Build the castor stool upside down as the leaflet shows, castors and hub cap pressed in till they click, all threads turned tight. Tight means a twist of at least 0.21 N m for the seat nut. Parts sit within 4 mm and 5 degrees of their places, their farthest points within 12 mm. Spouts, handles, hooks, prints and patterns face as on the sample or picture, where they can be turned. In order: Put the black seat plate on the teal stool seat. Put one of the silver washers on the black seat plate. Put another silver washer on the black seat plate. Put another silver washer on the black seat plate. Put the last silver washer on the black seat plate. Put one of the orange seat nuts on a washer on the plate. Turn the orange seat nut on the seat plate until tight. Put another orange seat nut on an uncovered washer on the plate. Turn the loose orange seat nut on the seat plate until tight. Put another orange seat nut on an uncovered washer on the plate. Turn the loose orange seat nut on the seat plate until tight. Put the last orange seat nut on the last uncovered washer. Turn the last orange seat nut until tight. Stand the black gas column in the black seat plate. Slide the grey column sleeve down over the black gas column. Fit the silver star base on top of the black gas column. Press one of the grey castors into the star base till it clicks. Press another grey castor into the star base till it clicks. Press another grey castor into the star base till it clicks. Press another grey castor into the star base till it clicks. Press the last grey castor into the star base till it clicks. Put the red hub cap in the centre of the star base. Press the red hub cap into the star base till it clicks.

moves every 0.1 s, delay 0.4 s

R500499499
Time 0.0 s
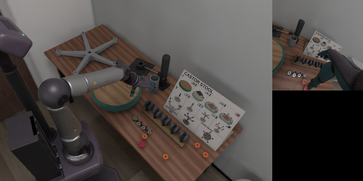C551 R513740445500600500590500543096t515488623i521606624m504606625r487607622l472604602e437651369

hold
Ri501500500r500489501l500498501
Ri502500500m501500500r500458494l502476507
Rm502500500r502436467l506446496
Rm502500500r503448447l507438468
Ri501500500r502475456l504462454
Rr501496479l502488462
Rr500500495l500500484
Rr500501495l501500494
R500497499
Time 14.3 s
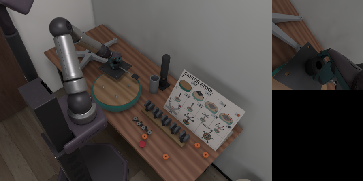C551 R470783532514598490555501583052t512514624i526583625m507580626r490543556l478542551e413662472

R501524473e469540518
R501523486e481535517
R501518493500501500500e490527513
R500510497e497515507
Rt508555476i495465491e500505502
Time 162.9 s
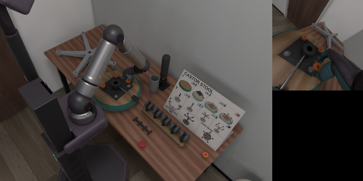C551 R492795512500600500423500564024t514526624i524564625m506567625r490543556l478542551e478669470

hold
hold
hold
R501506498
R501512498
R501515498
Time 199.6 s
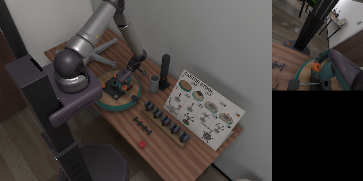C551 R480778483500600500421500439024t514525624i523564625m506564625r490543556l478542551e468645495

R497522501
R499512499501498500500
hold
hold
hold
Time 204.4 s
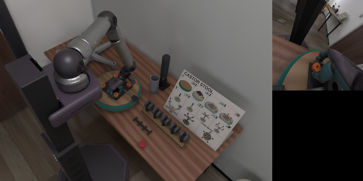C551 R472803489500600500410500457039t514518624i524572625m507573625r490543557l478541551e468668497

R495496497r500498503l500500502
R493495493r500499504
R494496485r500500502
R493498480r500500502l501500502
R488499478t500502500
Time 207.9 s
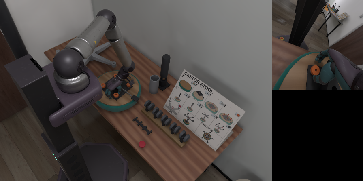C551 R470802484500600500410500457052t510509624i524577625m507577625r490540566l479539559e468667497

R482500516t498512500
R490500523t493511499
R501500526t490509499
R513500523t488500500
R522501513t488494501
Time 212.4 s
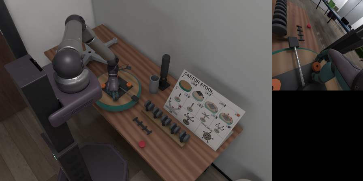C551 R472804489500600500501500400044t515517624i524577625m507577625r490540566l479539559e427677501

Rm500495500
Rt500504500i500495500m500495500
Rm500495500
Rt500503500i500495500m500495500
Rt500504500i500495500m500495500
Rm499500500
Rt500501500i499500500m500499499
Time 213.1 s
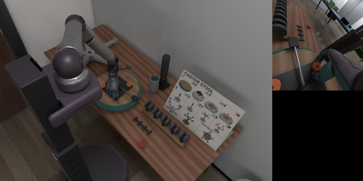C551 R472804489500600500501500400032t515523624i524570625m507570625r490540566l479539559e427676501

Rt501512497i499495498m500494497r500500499l500500499
Rt502522493i498490496m500488495r500500497l501500497
Ri498489497
R500499498500507500500m499488496r500500497
R500499498500518500500r500500497l501500498
R500499498500534500500l500500498
R500500499500551500500r500500497l500500498
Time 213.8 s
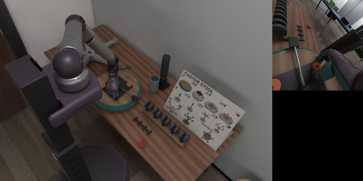C551 R472804489500600500501500400024t515527624i524566625m507567625r490540563l479539557e427677501

R500500499500563500500r500500497l500500498
R500499499500569500500
R499499499501571500500t502524493i499489497m500488496r500501498l500501498
R499499499501572500500t503527491i499488496m500487495
R500499500501572500500t503528490i498487496m499486495r500501498
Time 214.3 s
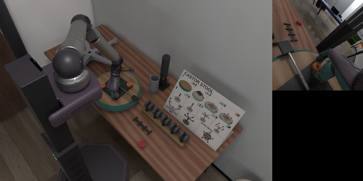C551 R472804489500600500450500414024t515526624i523565625m506566625r490540560l479539554e442676502

R500500500501572501500t503530489m499485494r500501499l500501499
R500499500501571501500
R500499500501571500500r499501499l500501499
R500499500500571500500
R500499500500572500500
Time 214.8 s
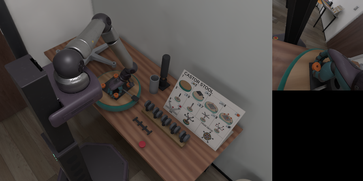C551 R472804489500600500400500502024t515527624i524565625m506565625r490541557l479540552e468671497

R500499500500572500500m499486494r500502499e534501476
R501499500500571500500
R501500500500571499500
R501500499500571499500
R501500498500565499500
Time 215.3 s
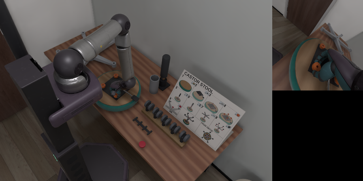C551 R472804489500600500444500583024t515526624i523564625m506565625r490542556l478541551e490667486

R501500498500554499500
R500500498500537498500
R500499498500520499500
R500499498500508499500
hold
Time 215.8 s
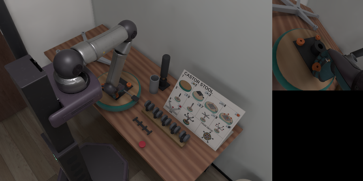C551 R472804489499600500542500591024t514526624i523564625m506565625r490543556l478541551e493673482

hold
hold
R501500498500511500500
R501500498500525500500
R501500499500543500500
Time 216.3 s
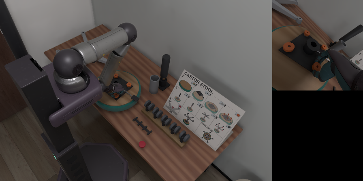C551 R472804489500600500563500577024t514527624i523565625m506565625r490543556l478541551e493675482

R501500499500557500500
R501500499500566500500
R500499498499568500500
R500499498499559500500
R500500497499546500500e508518485
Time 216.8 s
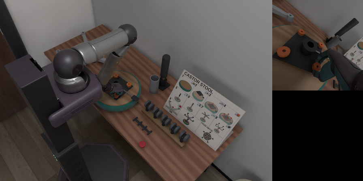C551 R472804490500600501589500545024t514526624i523564625m506565625r490543556l478541551e494678480

R499499497499529500500
hold
Rt510529489m499484493
hold
hold
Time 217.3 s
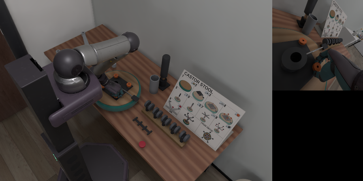C551 R473804490500600500596500471023t509527624i524563625m506567625r490543556l478541551e497686475

R499500496500505500500t512529489m499483493
R499500496500510500500
R499499496500514501500
R499499497500514501500
R499500497500510501500t513529489
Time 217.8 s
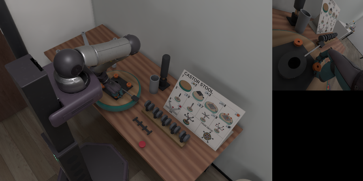C551 R473804490501600500593499464023t509527623i524564625m507567625r490543556l478541551e498687474

hold
hold
hold
R499499497500501500500t507515496i499494498m499491497
Rt499500500i500499500m500499500
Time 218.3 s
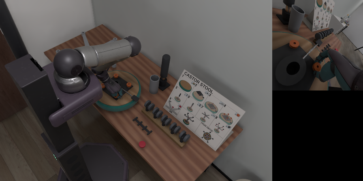C551 R473804490500600500586500450023t510527623i524563625m507567625r490543556l478541551e498688473

Rt500498500i500502500m500502500
Rt500496500i499505500m500504500
Rt502492500i499509500m500508500r500499502l500499501
Rt504493500i499509500m499506500r500496503l501497503
R500500499t504496500m499503499r500499505l501498505
Rt503500500i500502500r500499504
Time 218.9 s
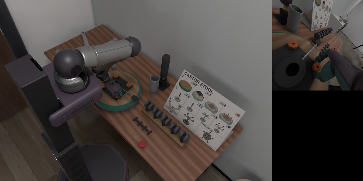C551 R473804489500600499586500448029t510524624i525567625m507569626r490543556l478541551e499688473

Rm500499500r500501505
Rr500499505l500501503
hold
Rt501500501r500500502l500500502
Rr500500501l500500501
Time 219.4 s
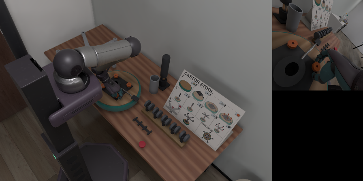C551 R472804489500600499586500448041t514519624i524575625m506575625r490541562l479539556e499688472

hold
R500498499t500499500i500502500m500502500l500500501
R500492499
R500484499500499500500
R500478501500491500500
R499475503500482500500
R499473509500470500500e501471509
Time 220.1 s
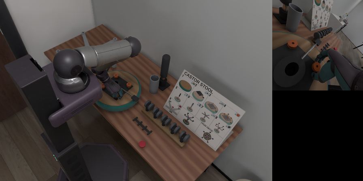C551 R472804489500600499586500448042t515519625i524575625m507575625r490540566l478540559e499688473

R499472516501461500500
R499475523500455500500
R499480528500451500500
R499485531500450500500
R498489531500449500500
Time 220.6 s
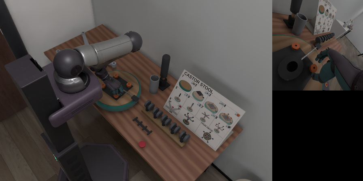C551 R472793492500600500597500476044t515518624i524576625m507576625r490540566l478539559e500677475

R498492531500449500500e496471505
R498495530501449500500
R499497529501449500500
R499498529501449500500
R499499531501449500500
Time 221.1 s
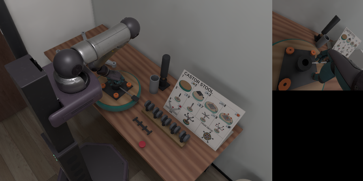C551 R471787504500600499591500541044t515518624i524577625m507576625r490540566l478539559e496662481

R498501531500448500500e510491489
R499504532500448501500
R500508532500449501500
R500514530501451501500
R500521526501453500500
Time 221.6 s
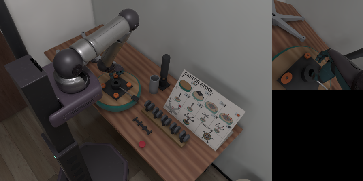C551 R470787518500600500537500593044t515518624i524577625m507576625r490540566l478539559e496654480

R502524518501460500500
R505524511501468500500
R506522505501480500500
R504521501501490500500
R501519500
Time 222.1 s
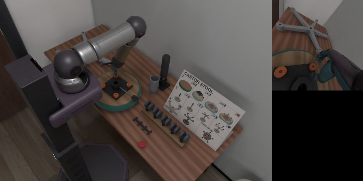C551 R468793532500600500459500591044t515518624i524577625m507576625r490540566l478540559e508668467

R499517499
R500512499
hold
hold
R500499499500500500500
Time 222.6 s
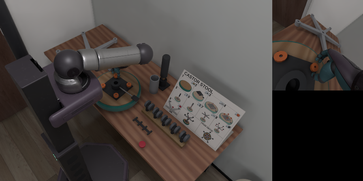C551 R470802533500600500443500582044t515518624i524577625m507576625r490540566l478540559e512688455

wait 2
Rt500506500i500495500m500495500
hold
Rm500495500
Rt500505500i500496500m500495500
Rt500504500i500496500m500495500
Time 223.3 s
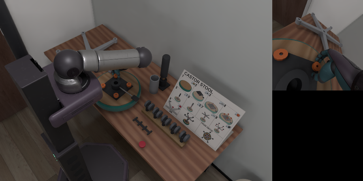C551 R470804533500600500443500582043t515518624i524576625m507576625r490540566l478540559e511689455

Rt500504500i500496500m500495500
Rt501500500i500496500m500499500
Ri500498500
Rt501512497i499496499m500494498r500500499l501500499
Rt502524493i499491498m499488496r500500497l501500497
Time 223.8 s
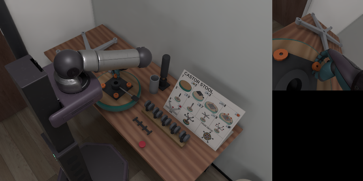C551 R470804533500600500443500582028t515525625i524569625m507568626r490540566l478540559e511689455

Ri499490497
Rt502522493i499490497m499489496r500500497
R499499500500507500500t502522493m500489496r500500497l501500498
R498499500500518500500i498490497l501501498
R498499500500528500500r500500497l500500498e480456551
R499499500500534500500t504524492i498490497m499488495r500500497l500500498
R501499500500530500500t508527491i498490497m499487495l500500498
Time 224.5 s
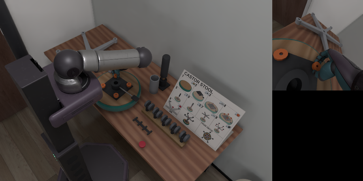C551 R470804533500600500444500583024t514528624i524567625m506566625r490540562l479540556e511689455

R502499500500520499500t511530489i498489497m499485494r500501498l500501498
Rt514532488m499484493l500501498
Rt515531488r499501498
Ri498489496r499501499l500501499
hold
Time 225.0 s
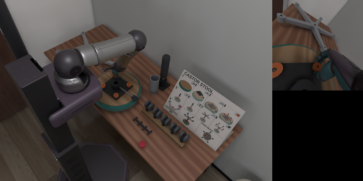C551 R469804533499600500478500597023t507528624i523565624m506567625r491540559l479540553e502674474

R501499500501502500500t516531488i498488496r500502499
R501499500501506500500
R501499500500511500500
R500499500500514500500
R501499500500514499500t516531488i497487496
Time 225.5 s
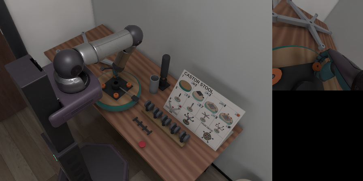C551 R469804533500600500482500598023t509528624i524565625m506567625r490541557l478542551e500673475

R501499500500511499500
Rt517532487
hold
Rt518532487
hold
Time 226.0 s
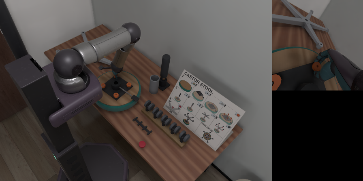C551 R470804533500600500497500600023t509528624i525565625m506566625r490543556l478542551e496671480

hold
Rt510517496i498493498m500492497
Rt499500500i500499500m500500501
R500499500t499498500i500502500m500502500
Rt500497500i500504500m500504500
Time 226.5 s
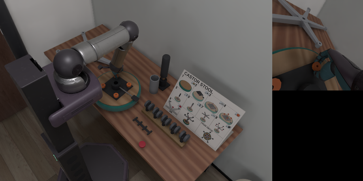C551 R470804533500600500499500600023t510528624i525565625m506566625r490543556l478542551e495671481

Rt502492499i500509500m500509499r500499502l500499501
Rt505492500i499509500m500506500r500498504l500500503
Rt505494500i499504500r500499503l500499503
Rt504499500r500499506l501498506
Rt502501500m501500500
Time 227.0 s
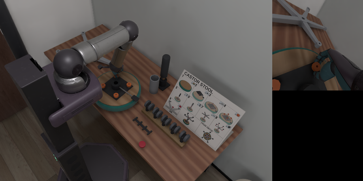C551 R470804533500600500500500600029t509524624i525568625m506569625r490543556l478542551e495671481

Rr500499505l500500503
Rr500500502l500500502
Rr500500502
hold
hold
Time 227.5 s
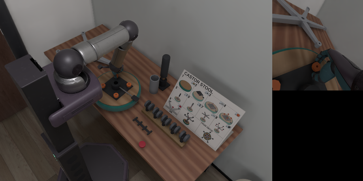C551 R470804533500600500500500600040t515519624i524574625m506574625r490540564l479539558e495671481

R500491499t500488501i500513501m500513500
R501481499t500485501i500516501m500515500
R506468499501501500500
R514458498500502500500
R527448497500505500500
R540443497500509500500
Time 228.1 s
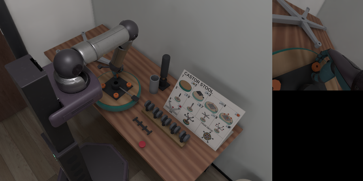C551 R470802533500600500500500600059t515510625i524584626m507584626r490540566l478539559e495668481

R549441497500515500500
R555442497500521501500
R557444497500529501500
R559446496500536500500
R560448496499542500500
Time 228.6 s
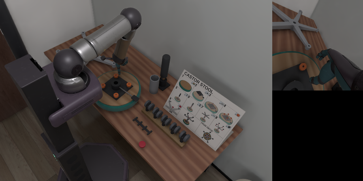C551 R482781533501600500510500599071t515504625i524590626m507589625r490540566l478539559e499648477

R560450497499545499500
R555455498500541499500m500501500
R547461499501535499500
R543466498500530499500
R541470498500526500500
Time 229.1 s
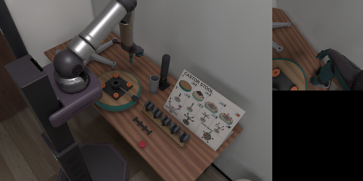C551 R508759532500600499559501581071t515504625i524590626m507589625r490540566l478539559e487624477

R541470500501521499500
R540470502501518499500e433536536
R545471501500516499500e454541529
R553473499500515499500e481541521
R556484497500512499500e506538513
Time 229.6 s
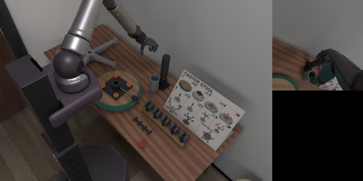C551 R529743532499600500589501545071t515504625i524590626m507590625r490540566l478539559e459621490

R551501496500509499500e521537508
R537517496
R522526497500503499500
R510527498
R503523498
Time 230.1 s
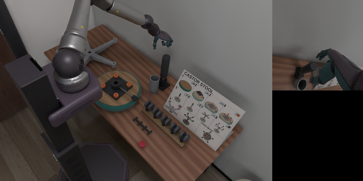C551 R548736532499600500596500528071t515504625i524590626m507590625r490540566l478539559e452637498

R501516498
hold
R500503498
hold
hold
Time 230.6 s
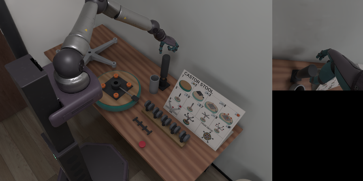C551 R554747532500600500597500526071t515504625i524590626m507590625r490540566l478539559e457646499

R499507497
R499515495
R499524493
R499527494
R498525495
R499520497
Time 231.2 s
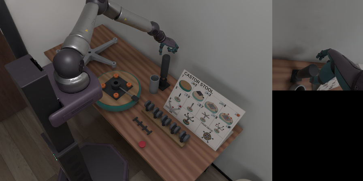C551 R554750532500600500597500526071t515504625i524590626m507590625r490540566l478539559e458648499

R499512498
hold
hold
hold
Rt500502499i500497499m500495500
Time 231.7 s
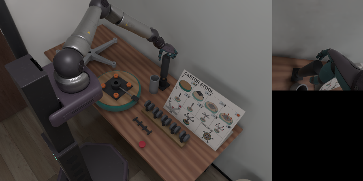C551 R554760530500600500597500526071t515504625i524590626m507590625r490540566l478539559e461653499

hold
Rt500503500i500497500m500495500
Rt500505500i500494500m500495500
Rt500506500m500495500
Ri500495500m500495500
Rt500505500i500495500m500495500
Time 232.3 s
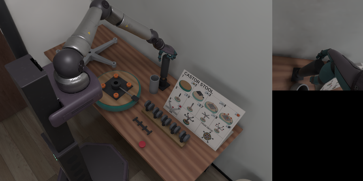C551 R554760530500600500597500526065t515506624i524587625m507585625r490540566l478539559e461654499

Rt500505500i500495500m500495500
Ri500495500m500495500
Rt500504500i500495500m499500500
Rt500499500i500495500
Rt501512498i499495499m500494498r500500499
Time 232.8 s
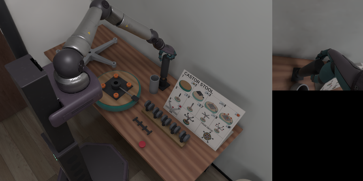C551 R554760530500600500597500526051t515513624i524579625m507579625r490540566l478539559e461654499

Rt502525495i499489498m500487496r500500497l501500497
Rt503536491i498484497m500483495
Rt503534491i498484496r500500497
R500494499t503534491i498482496m500482495r500500497l501500498
R500489499t503534490l501500498
R500479499r500500497l500500498
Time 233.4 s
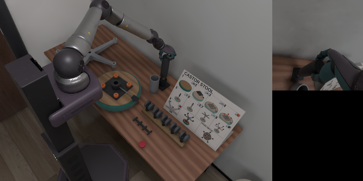C551 R554760530500600500597500526045t515516624i524575625m506576625r490540563l479539557e461654499

R501468499t503535490r500500497l500500498
R501461498e491478499
R500457498500500500500r500501497l500501498
R500463498
R500470499
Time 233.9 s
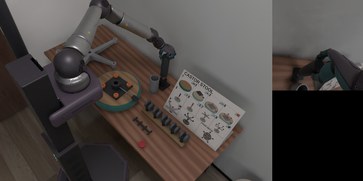C551 R553756531500600500597500526044t515516624i524575625m506576625r490540560l479539554e460650499

R500482498
Rr499501499l500501499
hold
hold
R499489499m499482494r500502499
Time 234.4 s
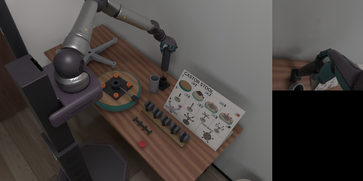C551 R553743530500600500597500526044t515516624i524575625m506576625r490541557l479540552e457642498

R498480498
R494467498
R488459496
R477454494
R468454492e465468494
